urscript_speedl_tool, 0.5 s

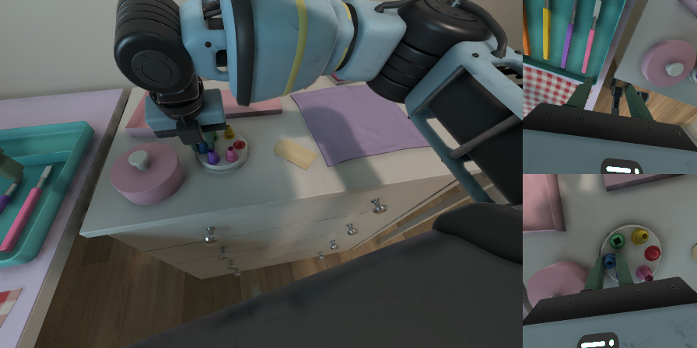R -121 287 277, -6 97 26, 98 0 20, 21. L -338 184 127, -1 100 1, 95 0 31, 60. Base. Head -18 55. Camera 1141, 0 82 57, 100 0 0

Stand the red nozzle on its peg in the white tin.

speedl(in_tool([0.006, 0.000, -0.019, 0.00, 0.00, 0.00]), a=5) # right
rq_move(170) # right
speedl(in_tool([0.000, 0.000, 0.000, 0.00, 0.00, 0.00]), a=5) # left
rq_move(116) # left
set_base([0.000, 0.000, 0.000])
set_head([0.00, 0.00])
